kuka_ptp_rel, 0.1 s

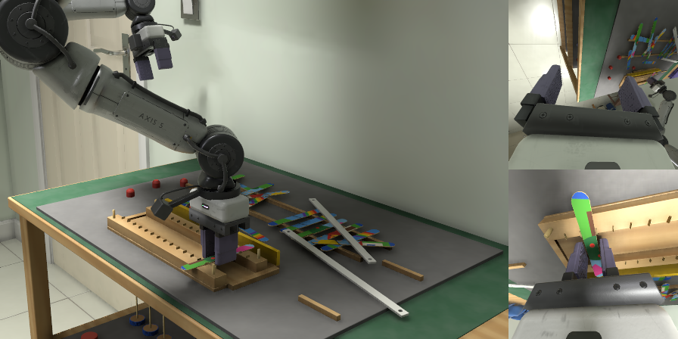R joints -36 10 13 93 18 -61 149, 111 -384 40, 1 0 -100, -28 96 0, 23. L joints -33 24 14 122 50 -85 15, 223 330 235, 10 -38 -92, 22 -89 40, 94. Torso joints 658. Base. Camera -268 -1322 492, 41 87 -29, 91 -42 1

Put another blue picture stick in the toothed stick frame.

R: PTP_REL {A1 -0.30, A2 0.00, A3 0.13, A4 0.79, A5 0.02, A6 -0.50, A7 0.10}
R: GRIP(32.3)
